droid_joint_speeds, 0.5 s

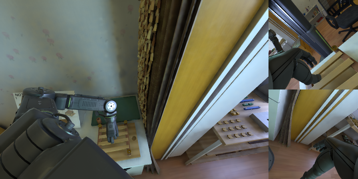R joints -24 38 -33 85 -10 -16 42, 223 -260 691, -9 -3 -100, 95 29 -10, 81, tips 13 -10 103, 18 89 104, 3 90 105, -11 90 102, -24 88 86. L joints 15 73 -55 108 100 -73 -115, 244 302 909, -3 -4 -100, 71 70 -5, 27, tips 13 -20 105, 20 -59 106, 5 -60 106, -9 -34 55, -18 -33 50. Torso joints 881. Base. Head 35 45. Camera 118 48 1554, 58 41 -70, 58 -81 0

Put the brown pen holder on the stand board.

[0.00, 0.00, 0.00, 0.00, 0.00, 0.00, 0.00, 0.00, 0.000, 0.000, 0.000, 0.000, 0.000, 0.000, 0.000, 0.000, 0.000, 0.000, 0.000, 0.000, 0.000, 0.000, 0.000, -0.26, 0.25, 0.11, -0.36, 0.62, 0.50, -0.05, 0.47, 0.000, 0.015, 0.000, -0.002, -0.017, 0.000, 0.000, -0.014, 0.000, 0.000, 0.000, 0.000, 0.000, 0.000, 0.000, 0.000, 0.000, 0.000, 0.000, 0.00, 0.00]
